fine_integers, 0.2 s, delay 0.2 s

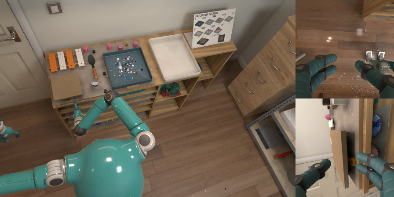R 510 106 82, 94 0 -34, -34 0 -94, 45, tips 0 -34 145, 12 28 146, -12 28 146. L 360 502 134, 0 0 -100, 0 -100 0, 33, tips 0 27 146, 12 -22 147, -12 -22 147. Base. Camera -198 -9 1476, 40 -25 -88, -30 -94 13
50998,10557,8171,-14575,14570,-10218,4534,0,-3406,14537,1152,2838,14638,-1152,2838,14638,35958,50158,13357,-31391,11,-26,3277,0,2744,14598,1151,-2243,14683,-1152,-2243,14683,0,0,0

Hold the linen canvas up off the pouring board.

51586,10871,7880,-14574,14621,-10171,3870,0,-2885,14508,1152,2710,14725,-1151,2711,14725,35956,50153,13350,-31394,9,-25,2410,0,2338,14534,1151,-2208,14669,-1152,-2208,14669,18,-19,0
